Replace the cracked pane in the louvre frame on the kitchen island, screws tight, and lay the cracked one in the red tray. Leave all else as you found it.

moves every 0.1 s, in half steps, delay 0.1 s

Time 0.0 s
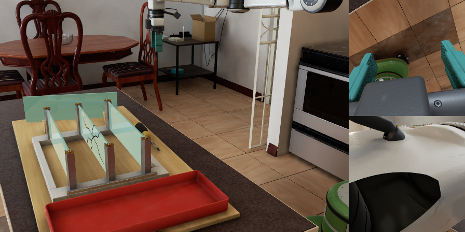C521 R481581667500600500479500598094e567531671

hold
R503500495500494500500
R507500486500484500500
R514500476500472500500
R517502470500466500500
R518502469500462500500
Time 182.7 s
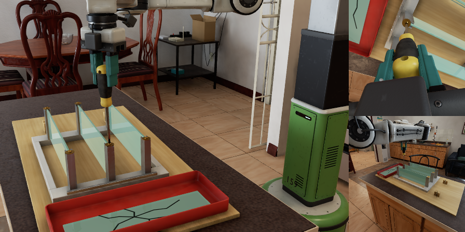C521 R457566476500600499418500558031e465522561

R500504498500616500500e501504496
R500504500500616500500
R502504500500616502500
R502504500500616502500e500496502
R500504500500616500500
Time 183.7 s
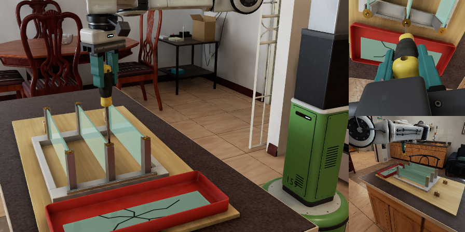C521 R457566476500600501565499576031e465523560

hold
R500496500498484500500
R500490500498464500500
R500488500498430500500
R500492500498402500500
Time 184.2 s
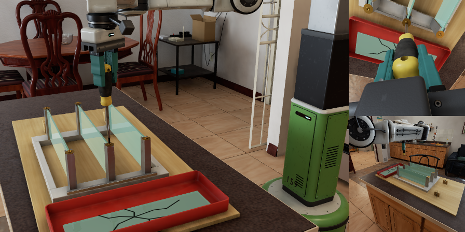C521 R457565476499600501551500586031e465523560

R500498500500388500500
R500498500500386502500
R500498500500386502500
R500498500500386500500
R502500500500384500500
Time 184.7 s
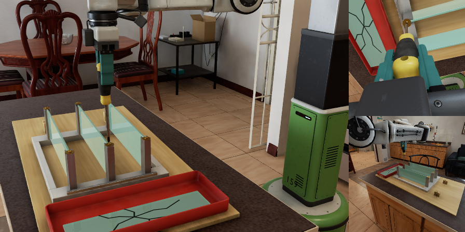C521 R457565476499600499454500589031e465524560

R502500500500384500500
R500498500500384500500
R500498500500386500500
R502498500498386500500
R502498500498384500500
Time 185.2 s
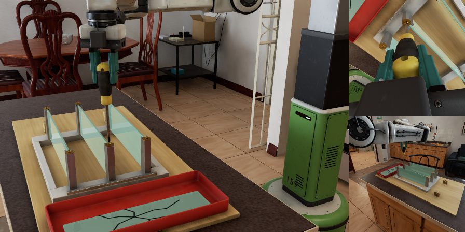C521 R457565476500600499400500505031e465525560

R500498500500384500500
R500500500500386500500
R502500500500386500500
R502498502500384500500
R500498500498384502500
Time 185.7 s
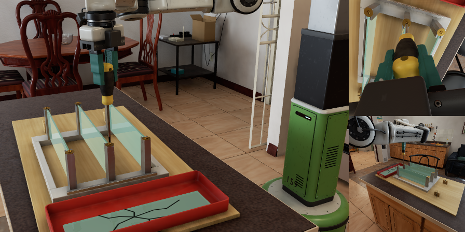C521 R457565476502600499446500416031e466526560

R500498500498386500500
R500500502500386500500
R500498500500384500500e494448509
R500498500498384500500
R500498502498392500500e499480506
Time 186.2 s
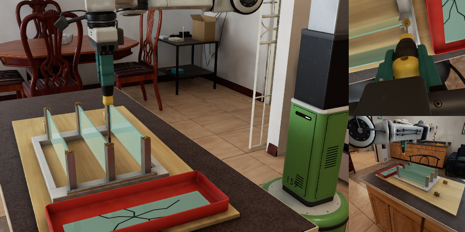C521 R457565476502600501546500411031e465522559

R502508500500424500500
R500512502
R500510500500532500500
R500504500500584500500e497502504
R500504500500610500500
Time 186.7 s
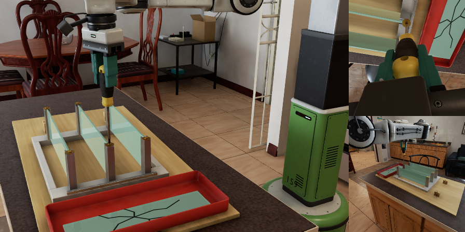C521 R457566476502600501567500426031e465521560

R500504500500616500500e497500504
R500504500500618500500
R500504500500618500500e497500504
R500504500500618500500
R500504498500618500500
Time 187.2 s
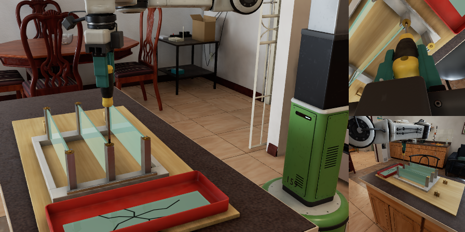C521 R457566476502600499470500404031e465521561

R500504498502616500500e500500502
R500504498500616500500
R500504500500618500500
R500504500500618500500e497502504
R500504500500618500500
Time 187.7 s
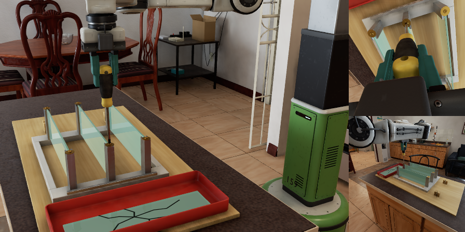C521 R457566476501600499405500468031e465521561

R500504500500616500500e499500504
R500504500500616500500
R500504500500618500500
R500504498500618500500e500500500
R500504498500618500500
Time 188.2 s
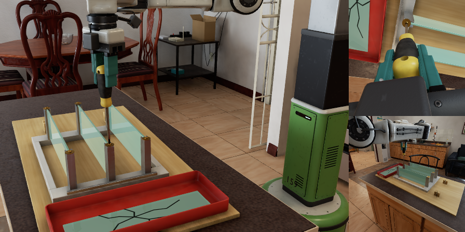C521 R457566476500600499432500573031e465521561

R500504500500618500500
R500504500500616502500e498502498
R500504500500616502500
R500504500500610500500
R500504500500572500500e500502500
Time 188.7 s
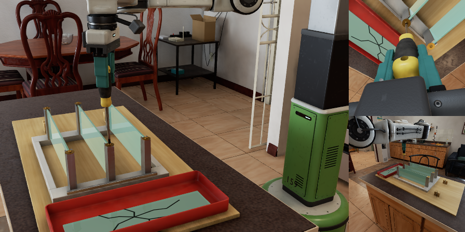C521 R457567476499600501528500596031e465521560

hold
R500504500500506502500
hold
hold
R500496500500486500500
R500488500500466500500
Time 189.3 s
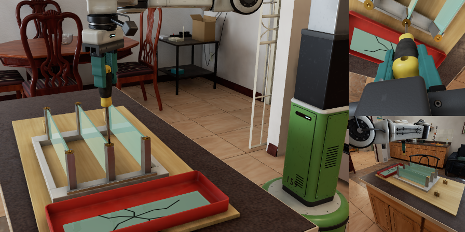C521 R457567476499600501547499588031e465521560

R500488498498432502500
R500494498498404502500e497496504
R500498500500388500500
R500498500500386500500
R502500500500386500500e497500504
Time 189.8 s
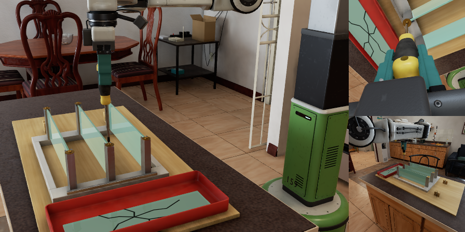C521 R457565476499600499473500596031e465520561

R502500500500386500500
R502498500500384500500e498496500
R500498500500384500500
R500498500500386500500e498498502
R500498500498386500500
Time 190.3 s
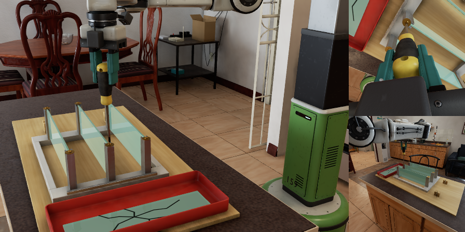C521 R457565476500600499406500535031e465521561

R500498500498384500500e498500500
R502498500500384500500
R502500500500386502500e500498498
R502500500500386502500
R500498502498384500500
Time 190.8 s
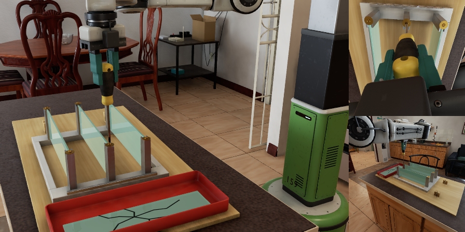C521 R457565476501600499429500429031e465521561

R500500500500384500500e500498498
R500500500500386500500
R502498500500386500500e501496496
R500498502498384500500
R500498502498384500500
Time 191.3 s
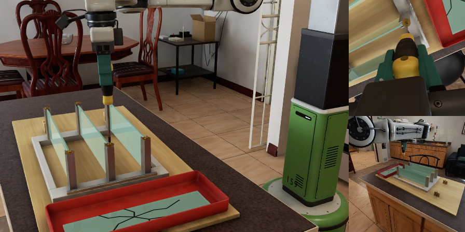C521 R457565476502600500526500403031e465521560

R500498502500386500500e500496498
R500500500500392500500
R500506500500424500500
R502514500
R502510500500530500500e497502504
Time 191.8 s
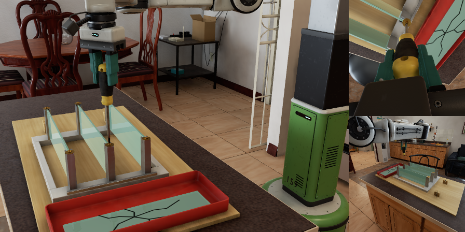C521 R457566476501600502590500456031e465521559

R500504500500584500500e499498506
R500504500500610500500
R500504500500616500500
R500504500500618500500e497502504
R500504500500618500500
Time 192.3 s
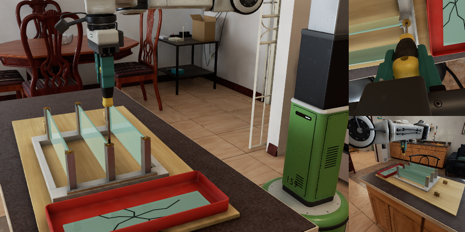C521 R457567476502600500533500405031e465522560

R500504500500618500500
R500504500500618500500e497502504
R500504498500618500500
R500504498500616500500
R500504498500616500500e499502504
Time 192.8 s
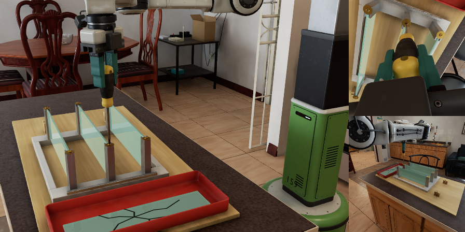C521 R457567476502600499434500425031e465522561

R500504500500618500500
R500504500500618500500
R500504500500618500500e500506502
R500504500500616500500
R500504500500616500500e500500502
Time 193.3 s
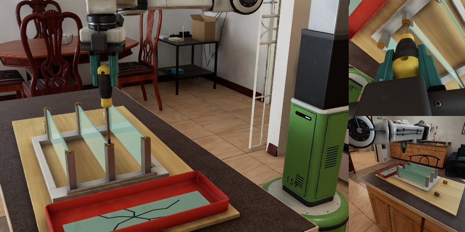C521 R457567476500600499402500519031e465522561

R500504500500618500500
R500504500500618500500
R500504500500616500500e500504498
R500504500500616500500
R502504500500618500500
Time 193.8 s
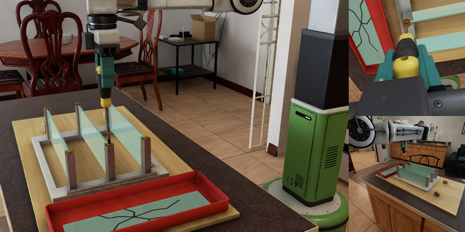C521 R457567476499600500467500594031e465523561

R502504498500610502500e498490498
R500504498500570500500
R500504500500528500500
hold
hold
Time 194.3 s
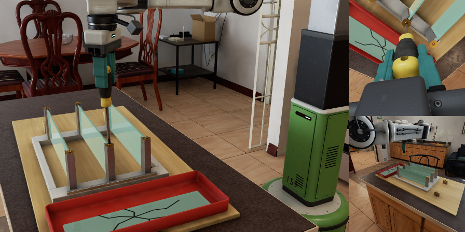C521 R457567476499600501529499596031e465521560

R500496500498486500500
R500488500498466500500
R500488500498436500500e498492502
R500492500500410500500e500492502
R500498500500396500500e500496502
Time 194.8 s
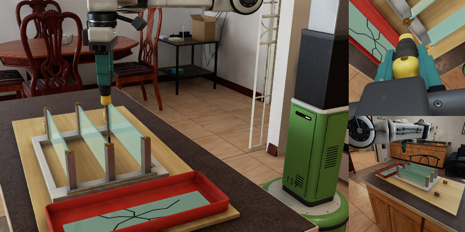C521 R457565476499600500495500600031e465521561

R500500498500394500500
R500498498498394502500e498500502
R502498500498394500500
R502498502500394500500e498498502
R500500500500394500500
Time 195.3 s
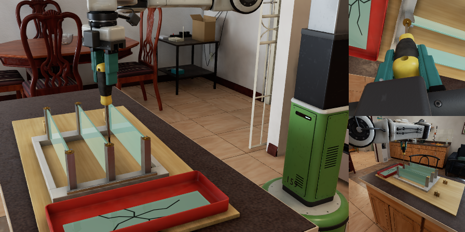C521 R457565476500600498415501553031e465521561

R500500500500394502500e500498502
R500498500500394500500
R502498500500392500500
R502500500498392500500
R502500500498394500500e498496500
